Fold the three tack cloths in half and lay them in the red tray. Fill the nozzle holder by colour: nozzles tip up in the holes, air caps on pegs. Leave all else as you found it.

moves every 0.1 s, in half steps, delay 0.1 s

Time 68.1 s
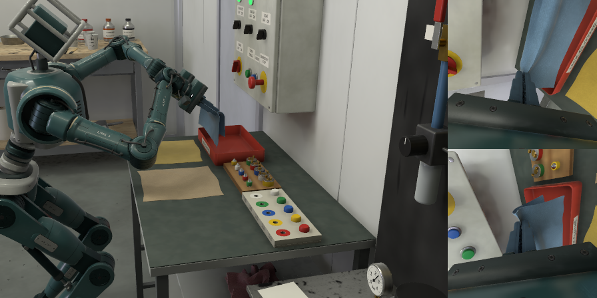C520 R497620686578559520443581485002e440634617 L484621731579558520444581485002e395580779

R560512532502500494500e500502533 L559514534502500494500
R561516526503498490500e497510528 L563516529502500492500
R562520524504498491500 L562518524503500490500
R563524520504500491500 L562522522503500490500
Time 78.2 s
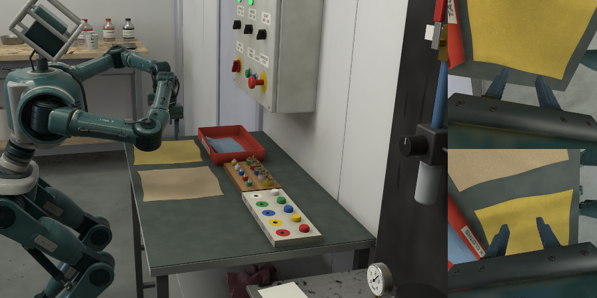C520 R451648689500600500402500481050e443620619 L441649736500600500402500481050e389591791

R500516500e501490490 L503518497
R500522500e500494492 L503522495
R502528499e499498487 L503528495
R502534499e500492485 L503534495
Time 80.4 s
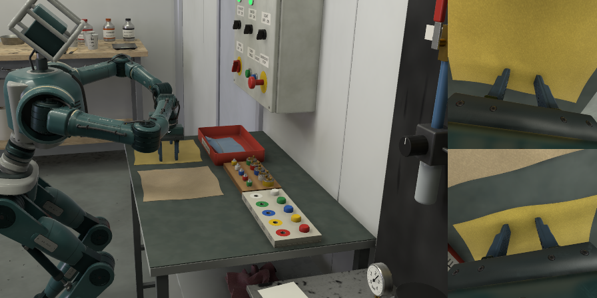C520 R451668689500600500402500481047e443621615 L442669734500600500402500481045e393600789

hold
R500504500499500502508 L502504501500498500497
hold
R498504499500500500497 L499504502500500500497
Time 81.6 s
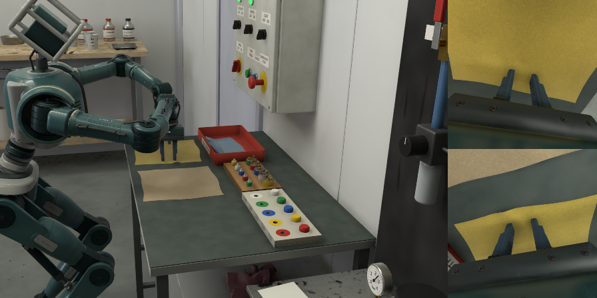C520 R451668689500600500402500481032e443621615 L442669734500600500402500481029e393600789

hold
R500504500499500502497 L500504500500500500497
hold
R498504499500498500497 L500504500500500500497
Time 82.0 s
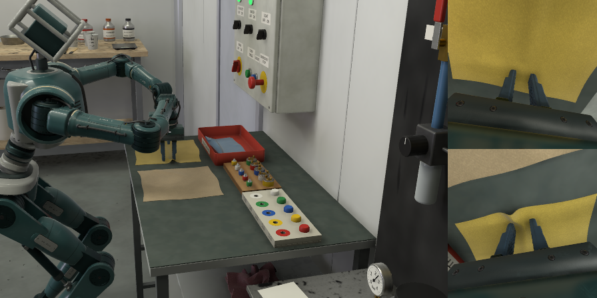C520 R451668689500600500402500481027e443621615 L442669734500600500402500481024e393600790

hold
R498504499499500502497 L501504502500500500497
hold
R500504500500500500497 L500504500500500500497
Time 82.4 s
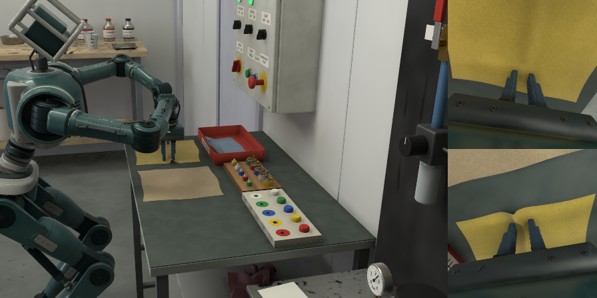C520 R451668689500600501402500481022e443621615 L442669734500600500402500481019e393600790

hold
R500504500499500502497 L500504500500500500497
hold
R500504500500500500497 L501504502500500500497
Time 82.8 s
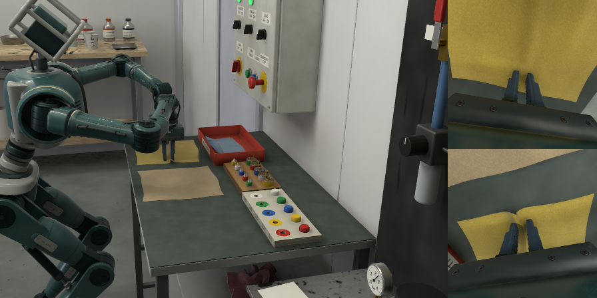C520 R451668689500600500402500481017e443621615 L442669734500600500402500481014e393600790

hold
R498504499498500499497 L499504502500500500497
hold
R500504500499500502497 L500504500500500500497
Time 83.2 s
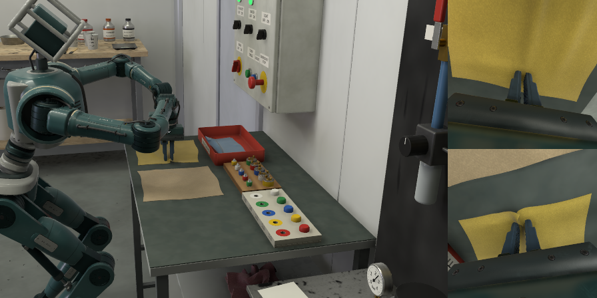C520 R451668689500600500402500481012e443621615 L442669734501600500402500481007e393600790

hold
R500504500500500500497
R500504500500500500500
hold
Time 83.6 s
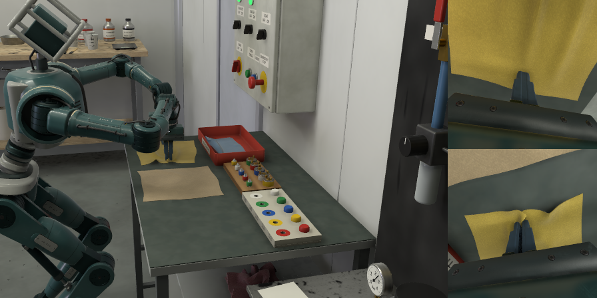C520 R451668689500600500402500481003e443621615 L442669734501600500402501481000e393600790

hold
hold
R501504498500500500496
hold
hold
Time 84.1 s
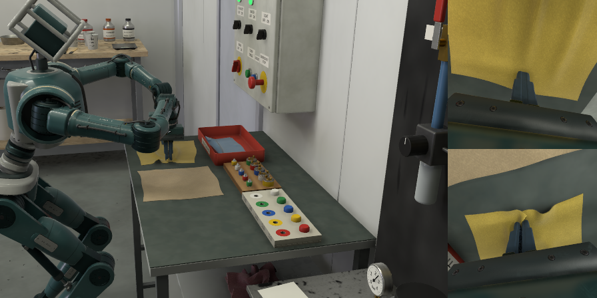C520 R451668689500600501402500480002e443621615 L442669734501600500402501481000e393600790

R501506498499500502508
hold
hold
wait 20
L502498501500500500540
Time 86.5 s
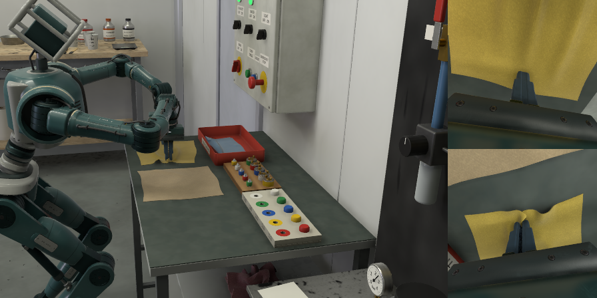C520 R451668689500600501402500480003e443621615 L442669734501600500402501481000e393600790

L501492502500500500540
L501488502500500500540
L502486501500500500539
L502486501
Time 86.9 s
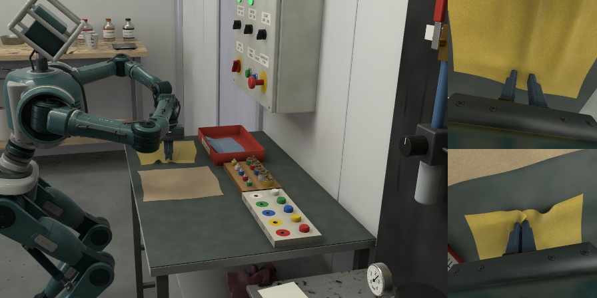C520 R451668689500600501402500480003e443621615 L442667734501600500402501481025e392599790

L500490500
L500500500
L501508498
L501514498
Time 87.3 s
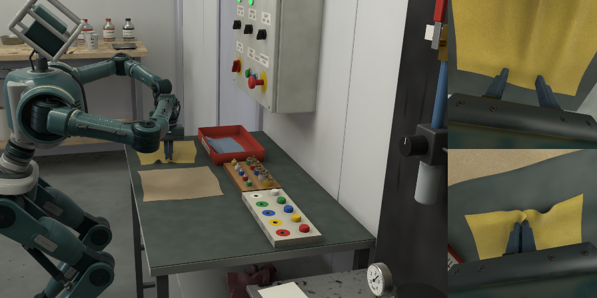C520 R451668689500600501402500480003e443621615 L442666734501600500402501481050e392598790

L500516500
L502516501
L502514501
hold
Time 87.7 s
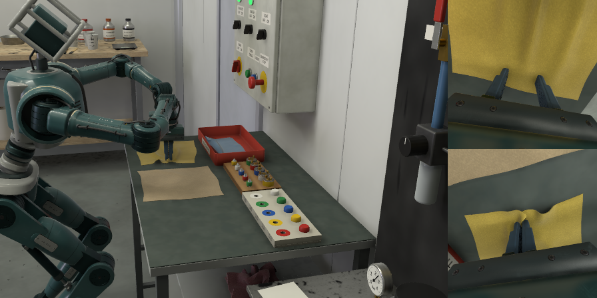C520 R451668689500600501402500480003e443621615 L442669734501600500402500481050e393600790

hold
L500506500500500500497
L500506500500500500496
hold
L502506501500500500497
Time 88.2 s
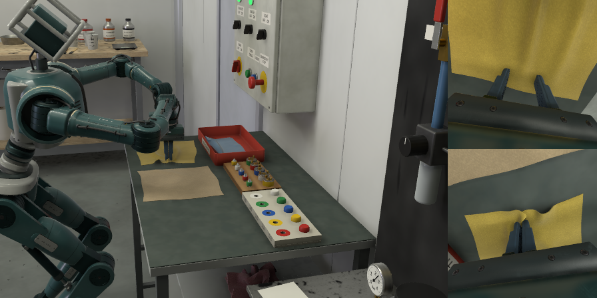C520 R451668689500600501402500480003e443621615 L442669734500600500402500481047e393600790

hold
L500506500500500500497
hold
L500506500500500500497
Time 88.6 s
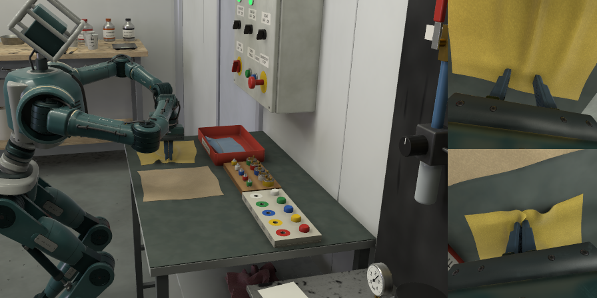C520 R451668689500600501402500480003e443621615 L442669734500600500402500481042e393600789

hold
L502506501500500500497
hold
L499506502500500500497
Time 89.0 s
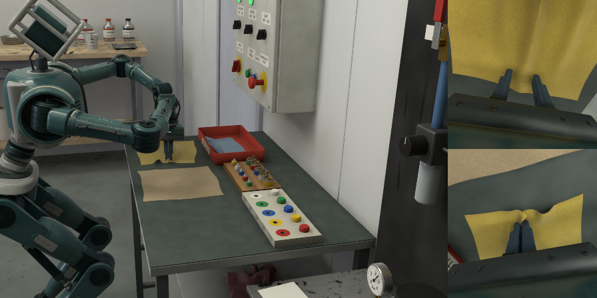C520 R451668689500600501402500480003e443621615 L442669734500600500402500481037e393600789

hold
L499506502500500500497
hold
L500506500500500500497
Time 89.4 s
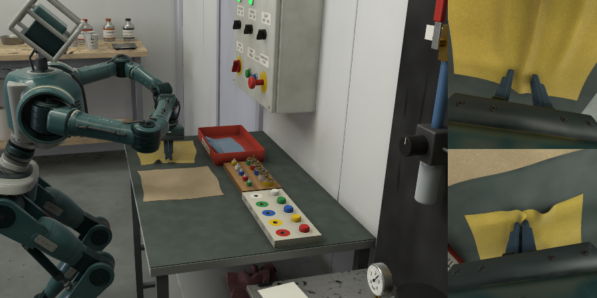C520 R451668689500600501402500480003e443621615 L442669734500600500402500481032e393600790

hold
L501506502500500500497
hold
L499506502500500500497
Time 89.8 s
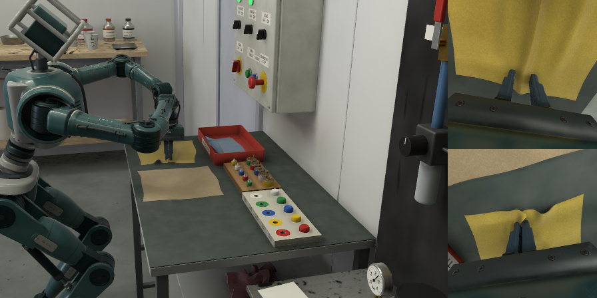C520 R451668689500600501402500480003e443621615 L442669734500600500402500481027e393600790

hold
L500506500500500500497
hold
L502506501500500500497
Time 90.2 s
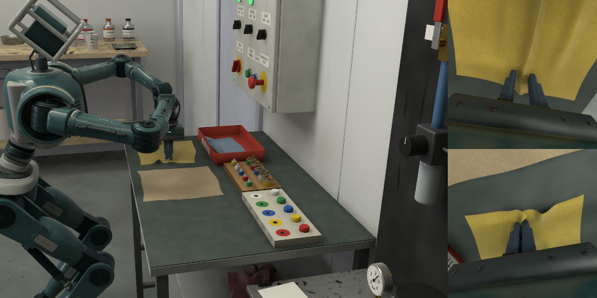C520 R451668689500600501402500480003e443621615 L442669734501600500402500481022e393600790

hold
L501506502500500500497
hold
L499506502500500500497
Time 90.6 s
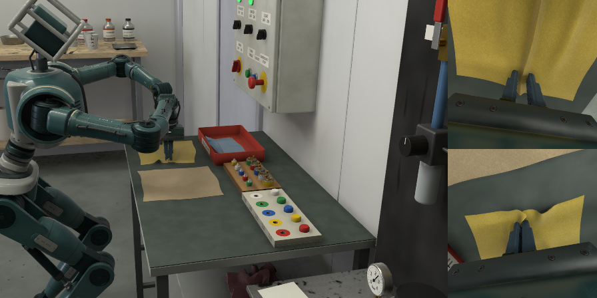C520 R451668689500600501402500480003e443621615 L442669734501600500402500481017e393600790

hold
L500506500502500501497
hold
L501506502500500500497
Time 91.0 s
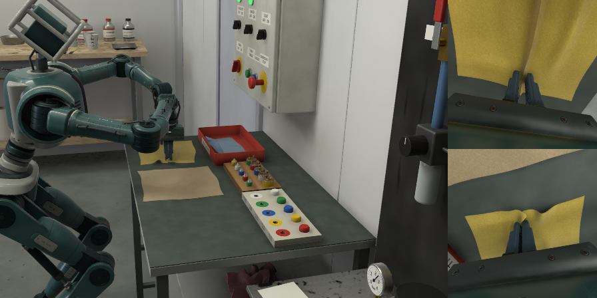C520 R451668689500600501402500480003e443621615 L442669734501600500402501481012e393600790

hold
L499506502499500502497
hold
L500506500500500500497
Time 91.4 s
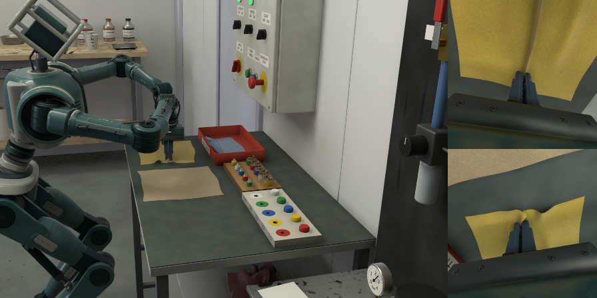C520 R451668689500600501402500480003e443621615 L442669734500600500402500481003e393600790

hold
hold
L500506500500500500508
hold
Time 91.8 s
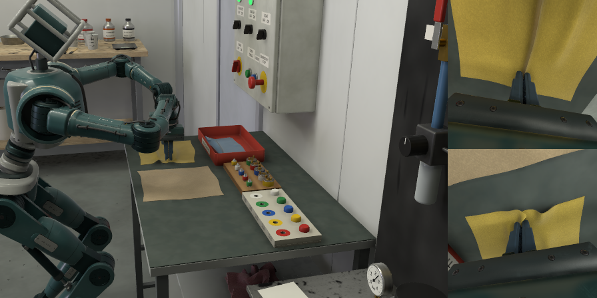C520 R451668689500600501402500480003e443621615 L442669734501600500402501481003e393600790

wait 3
R500500500498502499505 L500500500499500502505
R500492500 L500494500
R500482500500500500500 L500484500
R501472498 L498472501
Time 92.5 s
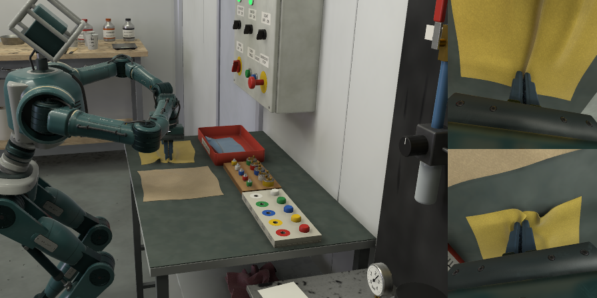C520 R451667689500600500402500481002e443620615 L442669734500600500402500481002e393600789

R501466498 L499464502
R500460500 L500458500
R500452500 L500452500501500498500
R502446501501500498500 L500446500e492468500
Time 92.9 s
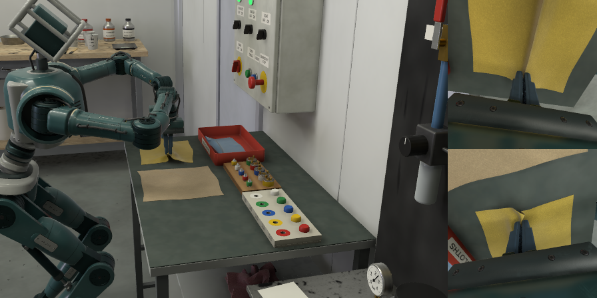C520 R451660689500600500402500481002e443617615 L442661734500600500402500481002e392597790

R502444501501500496500e503466505 L500444500503500497500
R504442501502498492500e502452499 L502442501504498493500
R506442502501498490500e500442494 L502442501503498488500
R508444502501498488500e499450498 L502444501504498486500
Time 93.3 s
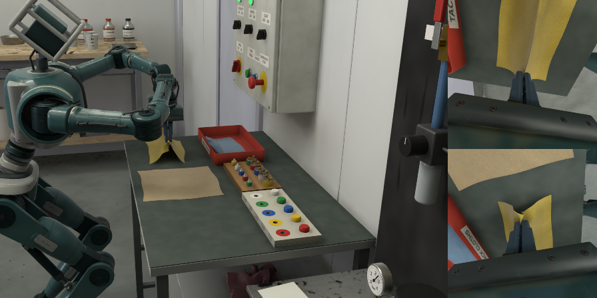C520 R451648689503600501402503480002e444610615 L443649734504600501402504480002e390590790

R516446502504498485500e497460495 L510446503504496485500
R524446502506496479500e497470495 L520448503505496481500
R534450503507496475500e496474491 L527450501504496476500
R543454503505496472500 L535452501505496472500
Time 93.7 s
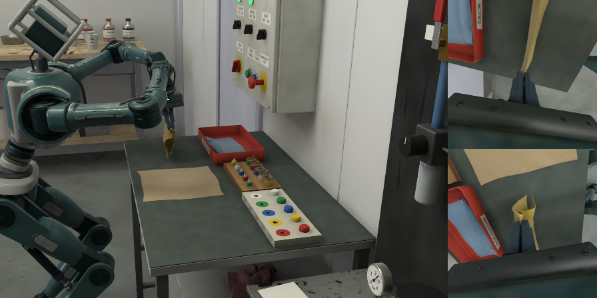C520 R454636690515599504404515478002e443601615 L445638735515599504404516478002e387585790

R549458502506496470500 L541458502508496471500
R553464503506498469500 L547464502508498469500
R557470502508498469500 L553468501508498469500
R560474501508500469500 L555474502508500469500
